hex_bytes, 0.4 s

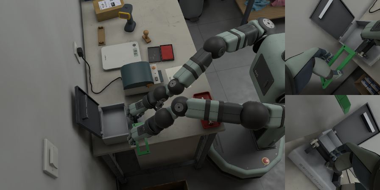R -120 1079 510, -22 98 0, -95 -21 -22, 13, tips 12 25 104, 18 50 105, 4 50 105, -11 49 102. L -83 974 371, 1 100 1, 99 -1 14, 43, tips 14 -12 105, 17 -68 105, 3 -68 106, -11 -67 102. Base. Camera 1153, -7 86 50, 100 8 0

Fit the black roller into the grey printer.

8207F183E800800800FE4800800800800800800800800800800800800800800800800800800A75800800800800800800800800800800800800800800800
